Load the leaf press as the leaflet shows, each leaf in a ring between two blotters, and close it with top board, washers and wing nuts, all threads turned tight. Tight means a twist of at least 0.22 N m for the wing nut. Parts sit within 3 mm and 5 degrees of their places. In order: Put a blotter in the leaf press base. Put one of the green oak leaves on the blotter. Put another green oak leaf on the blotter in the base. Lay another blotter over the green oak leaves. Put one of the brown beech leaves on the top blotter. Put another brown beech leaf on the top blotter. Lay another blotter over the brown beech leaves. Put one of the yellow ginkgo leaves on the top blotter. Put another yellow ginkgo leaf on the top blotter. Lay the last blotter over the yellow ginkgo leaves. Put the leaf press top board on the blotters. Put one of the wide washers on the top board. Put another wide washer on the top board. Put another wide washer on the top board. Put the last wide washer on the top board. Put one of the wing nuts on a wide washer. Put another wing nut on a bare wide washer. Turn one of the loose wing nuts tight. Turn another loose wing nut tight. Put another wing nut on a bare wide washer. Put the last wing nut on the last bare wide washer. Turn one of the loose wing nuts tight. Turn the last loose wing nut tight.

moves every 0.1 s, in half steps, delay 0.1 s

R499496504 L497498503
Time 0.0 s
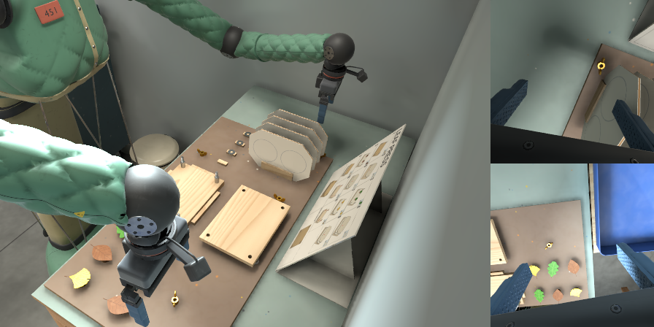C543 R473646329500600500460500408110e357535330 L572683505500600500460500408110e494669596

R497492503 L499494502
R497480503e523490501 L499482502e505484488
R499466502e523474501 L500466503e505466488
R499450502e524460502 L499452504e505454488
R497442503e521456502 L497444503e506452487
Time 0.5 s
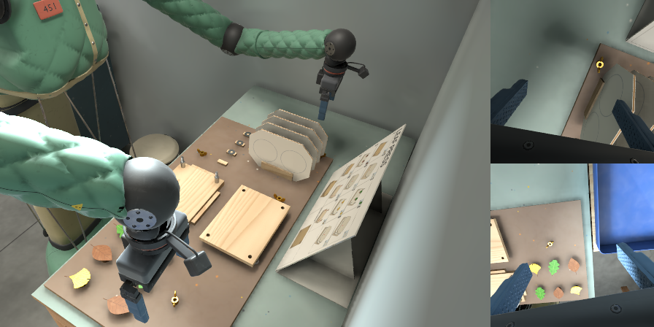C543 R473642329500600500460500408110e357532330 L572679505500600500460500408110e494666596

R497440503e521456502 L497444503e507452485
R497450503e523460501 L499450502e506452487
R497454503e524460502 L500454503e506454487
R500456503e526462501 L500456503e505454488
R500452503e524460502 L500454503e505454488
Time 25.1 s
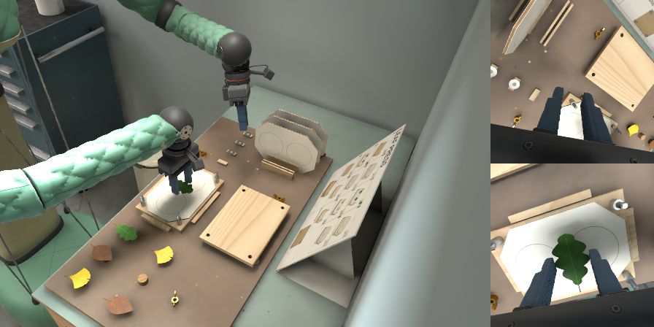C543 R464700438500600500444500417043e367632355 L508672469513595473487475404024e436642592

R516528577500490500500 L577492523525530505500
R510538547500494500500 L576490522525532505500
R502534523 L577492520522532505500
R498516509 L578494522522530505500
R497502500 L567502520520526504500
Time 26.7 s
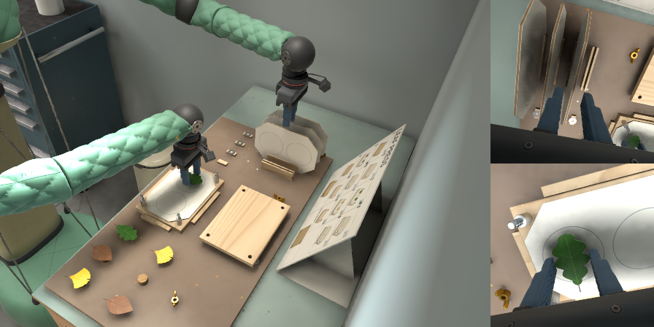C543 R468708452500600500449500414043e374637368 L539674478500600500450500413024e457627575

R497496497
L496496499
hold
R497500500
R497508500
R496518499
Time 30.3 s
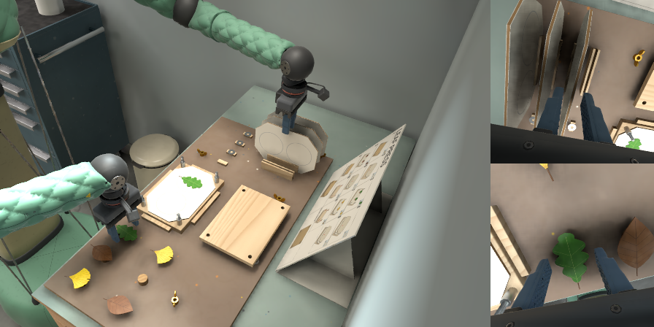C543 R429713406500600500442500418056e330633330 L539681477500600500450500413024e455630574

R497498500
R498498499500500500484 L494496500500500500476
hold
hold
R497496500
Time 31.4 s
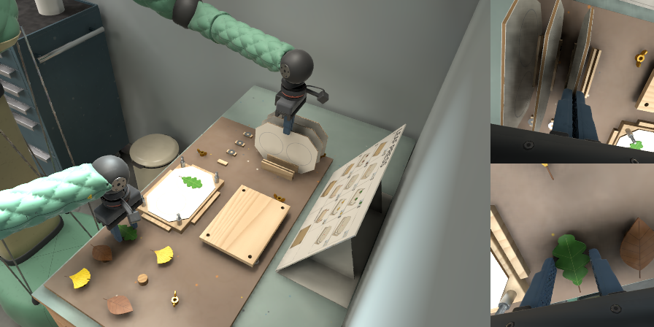C543 R429714406500600500442500418043e331634331 L539682478500600499450499413003e455630574

R502444501 L496440499
R516422516500498500500e535474498 L481420494494490498500
R534422534500496500500e559478511 L465420489487482497500
R556438555500494500500e581490532 L452442486481474494500
R568466568500494500500e591502551 L445470482478470495500
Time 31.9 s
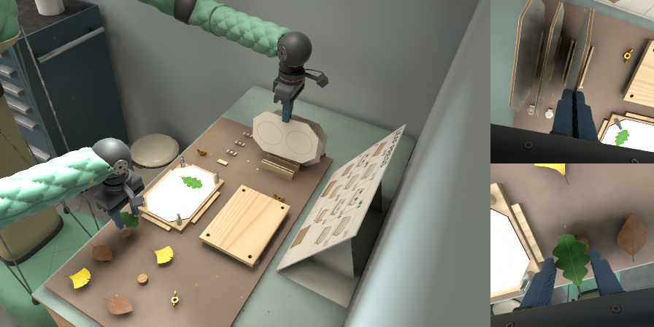C543 R433701409500600500444500417043e336629330 L536669477502600495455497411003e455628577

R576488572500494500500 L443484481477468496500
R576504572500492500500 L441486479475468495500
R566526561 L441488479477468493500
R552540550500494497500 L440486478477468493500
R528548529 L441484479477468493500
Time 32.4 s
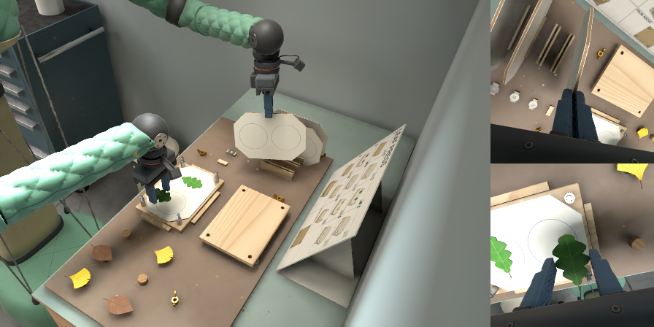C543 R453700428499600500448499414043e359633347 L521664471512596476484478404003e443637588

R511546512e518514528 L441484479477468493500
R500532500 L442486482477468493500
R498508499 L446486483478470495500
R497500500 L455490485483474496500
L467490490487482497500
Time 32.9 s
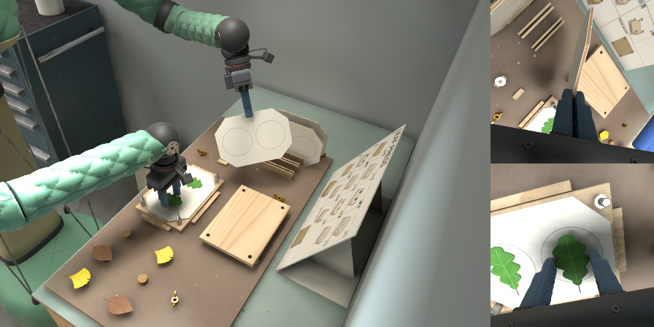C543 R456708431500600500450500414043e360635350 L507661467526589462508459409003e431646593

L481494494491490498500
hold
hold
hold
R496508499
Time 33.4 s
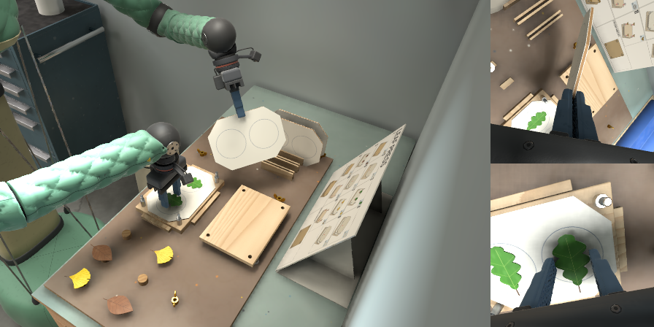C543 R456708431500600500450500414043e360635350 L504660466529587459514454412003e428648593

R496518499500498500500
R497516500
R499504502500500500510
R497498500500500500509
hold
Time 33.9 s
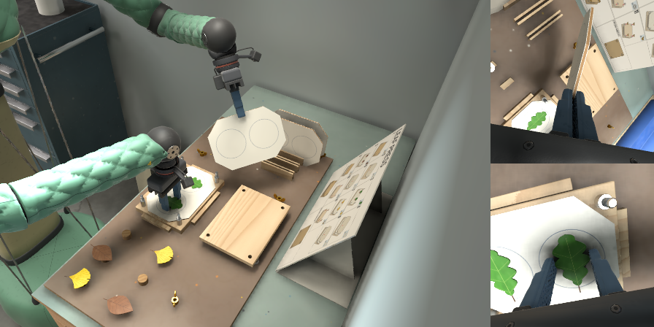C543 R456712431500600500450500413054e360636351 L504660466529587460514454412003e428648593

hold
R497492500 L494498498500498500500e506500492
R494472498 L475502492496492499500
R489452491500502500505 L455508485490484497500
R467446467 L431516476481476494500
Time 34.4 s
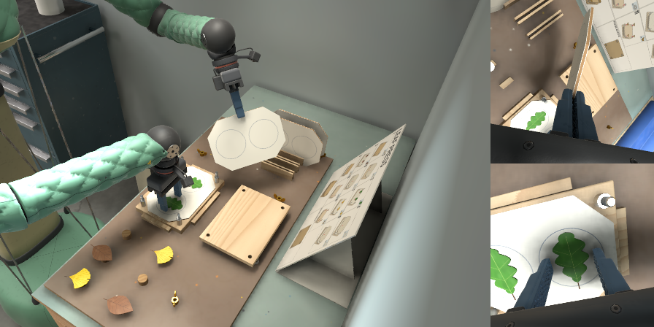C543 R456708431500600500450500413052e359634349 L502661465531586459517453414003e425651594

R444458445500504500500e456480447 L420520471480470493500
R429476427500504500500e438482437 L409524468477468493500
R425492424500504500500e431486442 L412522468477468493500
R424504420502506501500e425490447 L412526470477466493500
R427506422502506501500e422488450 L414524472477466493500
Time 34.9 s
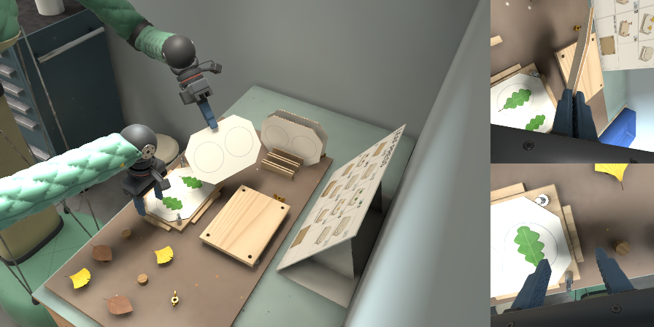C543 R441702415500600500447500415057e342630334 L481667458547575454535436431003e400668590

R427508422500506500500e421486451 L414524472477466493500
R425508424e419484453 L414524472477466493500
R429510429499504502500e424484460 L415526473478468492500
R436512436500504500500e432484466 L418532473478470492500
R452516452500504500500 L434546479481474494500
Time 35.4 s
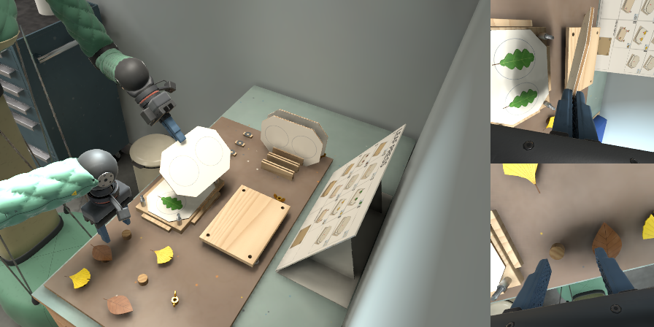C543 R423704396500600500444500417057e321626322 L460674451564563456547423458003e364682578

R464518465 L452562483485480496500
R484512484 L477566491491488498500e434508476
R495504496 L494558495e473502488
L502536501e497502495
L500512503e504502495
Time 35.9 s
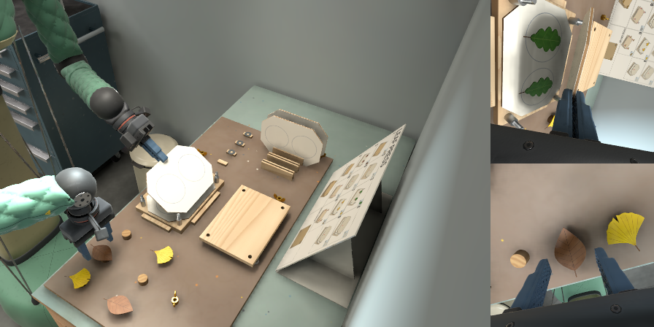C543 R417708389500600500443500418057e316625320 L452687447571557459550418471003e347685573

hold
R497496500
hold
hold
L502498504
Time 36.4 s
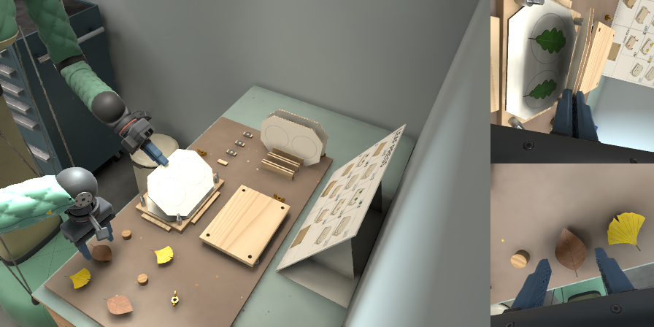C543 R417708389500600500443500418057e316625320 L452689447571558459550418471003e346685573

R502498507 L503498505
L502498507
hold
hold
hold
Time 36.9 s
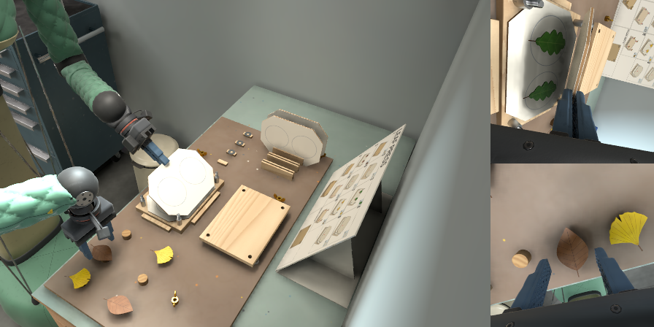C543 R417708390500600500443500418057e316625320 L452689447571558459550418471003e347685574

L499504502
L500510503
L500510503
L500504503500500500513
hold
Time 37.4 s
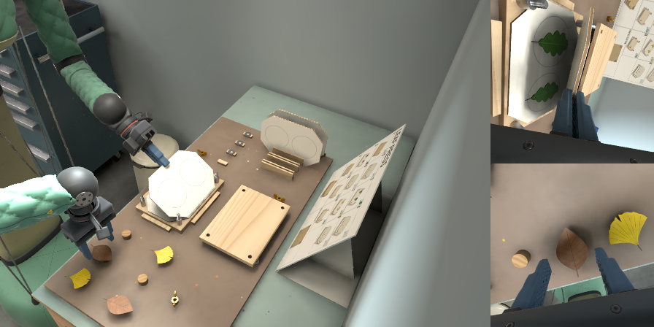C543 R417708390500600500443500418057e316625320 L452691447571558459550418471003e346685574

hold
hold
R499498502 L497502503
R499510502 L491520508
R499522502 L483542511e481496507
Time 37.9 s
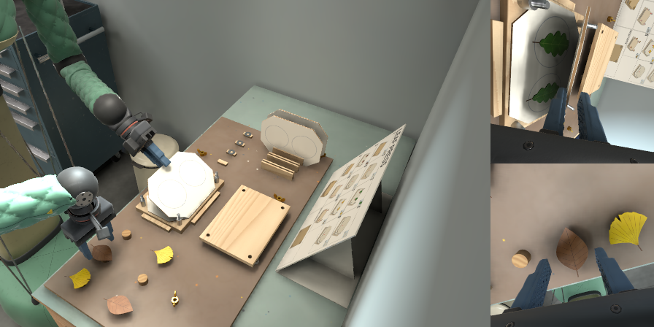C543 R417708390500600500443500418057e316625320 L452692447571558459550418471016e346685574

R500526503 L480556514e478496510
R500522503 L483558511e479496509
R499514502 L488552508e485498503
R499506502500502500484 L491540508e487500500
L484524513e486498504
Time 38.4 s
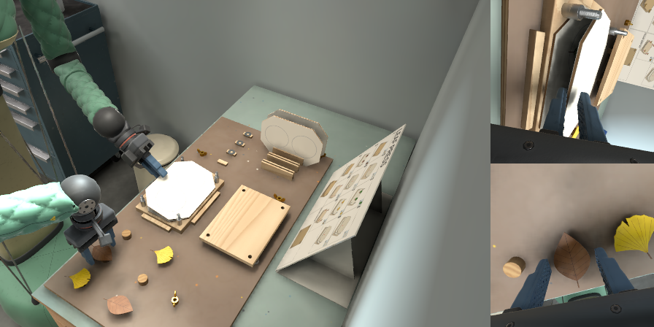C543 R417714390500600500443500418057e316628321 L448706449571558459550418471016e340683576

R500498503500500500500 L477504515e488496511
L477482515503504500500e507494519
L485464511507510501500e535494527
R497496503500500500496 L498440509513518503500e580492536
L511426509517524504508e616486543
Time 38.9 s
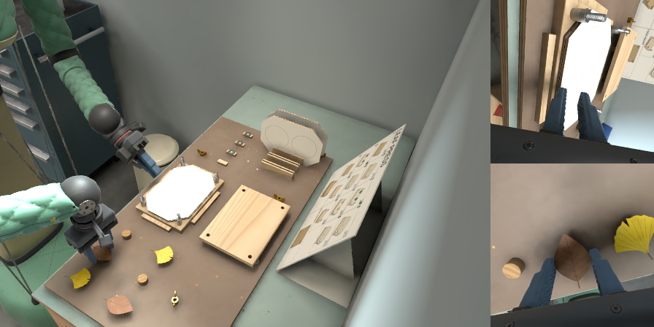C543 R417714390500600500442500418044e316628322 L444701452567560457548420464016e343681583

R500498503 L532428514520530507500
R500492503 L556438521523532507500
R500470503 L574450524523532507500
R504442508 L580456526523532507500e669444538
R522428529 L583458528522532508500e663434536
